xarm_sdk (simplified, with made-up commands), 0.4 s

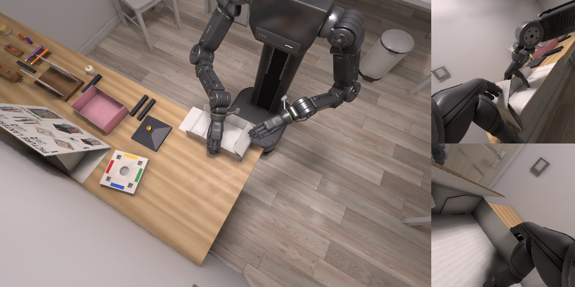R 555 -24 822, 22 9 -97, 91 35 24, 81, tips 12 -10 102, 18 80 106, 3 90 106, -11 90 102, -24 87 86. L 428 101 862, 33 -39 -86, -78 40 -48, 81, tips 12 11 103, 17 -90 104, 4 -90 105, -11 -90 102, -23 -88 86. Base. Camera 869 167 1734, -32 -20 -93, -51 86 -2
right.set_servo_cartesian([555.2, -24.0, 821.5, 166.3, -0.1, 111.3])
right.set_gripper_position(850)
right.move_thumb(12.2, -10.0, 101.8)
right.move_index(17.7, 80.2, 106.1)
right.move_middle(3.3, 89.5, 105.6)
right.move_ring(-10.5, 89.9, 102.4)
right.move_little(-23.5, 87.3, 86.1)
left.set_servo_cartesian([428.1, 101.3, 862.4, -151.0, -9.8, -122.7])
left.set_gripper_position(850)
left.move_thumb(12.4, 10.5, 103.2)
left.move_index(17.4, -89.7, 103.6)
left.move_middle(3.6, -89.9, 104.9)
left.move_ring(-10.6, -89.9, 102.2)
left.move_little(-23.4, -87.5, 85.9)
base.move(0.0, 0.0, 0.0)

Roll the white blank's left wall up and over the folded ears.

right.set_servo_cartesian([555.4, -24.2, 816.1, 165.8, -0.1, 111.3])
right.set_gripper_position(829)
right.move_thumb(16.2, -6.8, 102.8)
right.move_index(17.8, 79.3, 106.3)
right.move_middle(3.3, 89.0, 105.5)
right.move_ring(-10.5, 89.7, 102.4)
right.move_little(-23.9, 88.3, 85.3)
left.set_servo_cartesian([451.4, 83.7, 861.2, -158.2, -12.9, -103.6])
left.move_thumb(13.0, 11.3, 102.8)
left.move_index(18.0, -89.4, 103.8)
left.move_middle(3.4, -90.1, 105.5)
left.move_ring(-10.5, -89.5, 102.0)
left.move_little(-23.4, -88.2, 85.9)
base.move(0.1, 0.1, 0.0)
